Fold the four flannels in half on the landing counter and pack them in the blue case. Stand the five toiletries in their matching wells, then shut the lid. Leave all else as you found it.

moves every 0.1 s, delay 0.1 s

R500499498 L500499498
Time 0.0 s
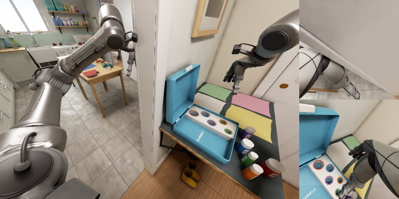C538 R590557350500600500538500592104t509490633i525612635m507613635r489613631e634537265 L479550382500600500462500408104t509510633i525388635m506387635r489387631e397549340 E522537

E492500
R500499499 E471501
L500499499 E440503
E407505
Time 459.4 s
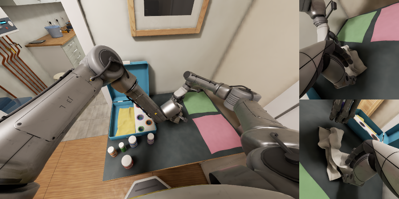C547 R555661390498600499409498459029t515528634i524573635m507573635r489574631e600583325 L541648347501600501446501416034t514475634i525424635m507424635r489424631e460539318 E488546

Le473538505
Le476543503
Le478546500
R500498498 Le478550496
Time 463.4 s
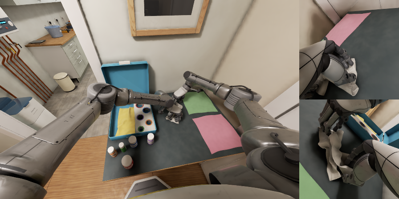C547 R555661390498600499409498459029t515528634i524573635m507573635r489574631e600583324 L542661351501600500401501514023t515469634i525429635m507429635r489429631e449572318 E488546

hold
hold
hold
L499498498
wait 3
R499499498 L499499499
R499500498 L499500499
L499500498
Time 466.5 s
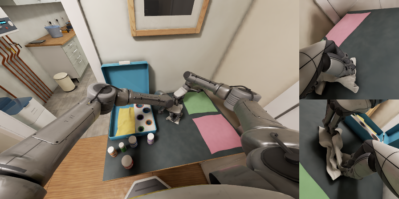C547 R555661390498600499409498459000t517540636i525554635m507555636r489552632e600583325 L542662351501600500401501514000t518454635i527444636m506443636r489449632e449572318 E488546

Rt504528489 Lt503474490
Rt503527489 Lt503475490
Rt503527490m499491496 Lt503475490
Rt503527490 Lt503475490
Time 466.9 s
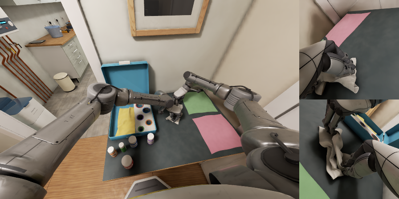C547 R555661390498600499409498459000t517543636i526555636m507556636r489552632e600583325 L542661351501600500401501514000t518453635i525444636m506443636r489449632e449572318 E488546

Rt503527490 Lt503475490
Rt503526489 Lt503475490
Rt503526489 Lt503475490
Rt503526489 Lt503475490
Rt503526490 Lt503475490
Rt503526490 Lt503475490
R500496499t503526490 L499497498t503475490
R500493499t503526489 L499494498t503475490
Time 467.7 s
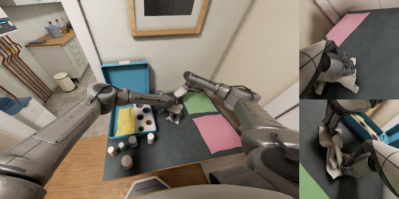C547 R555661390498600499409498459000t517543636i526555636m506556637r489552632e600583325 L542662351501600500401501514000t518452635i525444636m506443636r489449632e449572318 E488546

R499490498t503526489 L499490499t503475490
R499488498t503526489 L499487499t503475490
R499486499t503526490 L499486498t503475490
R499485499t503526490 L499486498t503476490
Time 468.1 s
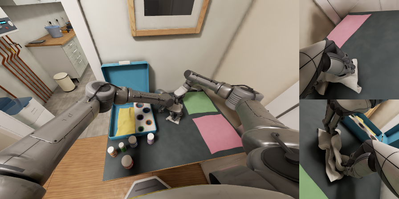C547 R555657390498600499409498459000t517543635i526555636m506556636r489552632e602582324 L542658351501600500401501514000t518452635i525444636m506443636r489449632e447570318 E488546

R499487498t503526490 L499487499t503476490
R499490498t503526490 L499490498t503476490
R499494499t503526490 L499495498t503476490
R499497499t503526490 Lt503476490
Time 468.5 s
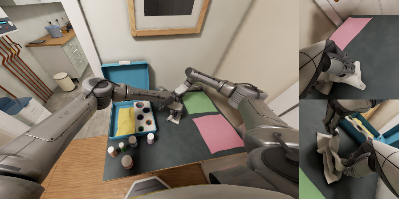C547 R555653390498600500409498459000t517543636i526555636m506556637r489552632e604579324 L542653351501600500401501514000t518452635i525444636m506443636r489449632e446566319 E488546

Rt503526489 L499499499t503476490
Rt503526489 Lt503477490
Rt503526489 Lt503477490
Rt503526490 Lt503477490
Rt503526490 Lt503477490
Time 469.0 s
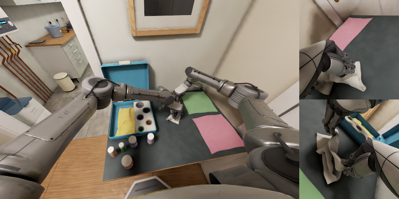C547 R555652390498600499409498459000t517543636i526555636m506556637r489552632e603579324 L542653351501600500401501514000t518451635i526443636m506442636r489449632e446566319 E488546

R499498498t503526490 L499498498t503477490
R498495498t503526490 L498495497500499500500t503477490
R495491498500499500500t503526490 L498491497500498500500t503477491e499493501
R493486499500499499500t503526490 L498486496500498500500t503477491e499487502
R491483499500499499500t503526489 L498482494500497500500t503477490
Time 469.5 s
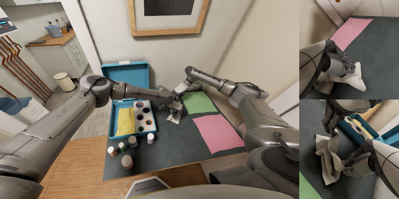C547 R554650390498600499409498458000t517543636i526555636m506556637r489552632e604578324 L542651350501600500401501512000t518451635i526443636m506442636r489449632e445564319 E488546

R489480498t503526489 L497479493500496500500t503477490
R487479498500499500500t503526489 L496478494500496500500t503477490
R487478499500499499500t503526490 L496478494500496500500t503477491
R487478499500499499500t503526490 L495478494500496500500t503477491e497476501
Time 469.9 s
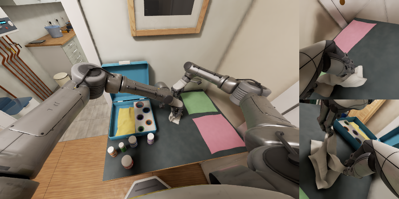C547 R549642390499600499410499457000t517543635i526555636m506556636r489552632e604575325 L541642348501600500400501507000t518451635i526443636m506442636r489449632e443554321 E488546

R487478498501498500500t503526490 L496478493500496500500t503477491
R487479498t503526490 L496478494500496501500t503477490
R487480498t503526490 L495479493499496501500t503477490
R486479498501500500500t503526490 L494480494499497500500t503477490
